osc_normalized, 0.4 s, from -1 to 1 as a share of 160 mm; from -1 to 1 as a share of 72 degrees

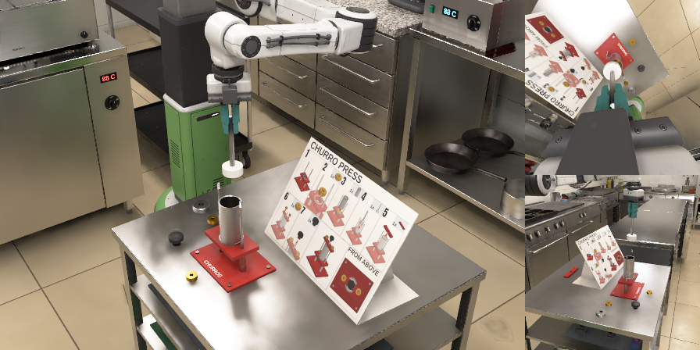R 671 -302 1236, 1 0 -100, -48 -88 0, 11. Base. Camera 1837 -976 1949, -71 46 -53, 55 83 -1

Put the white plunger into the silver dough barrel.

[-0.113, 0.014, -0.371, 0.000, 0.000, 0.000, 1.00, 0.000, 0.000, 0.000]
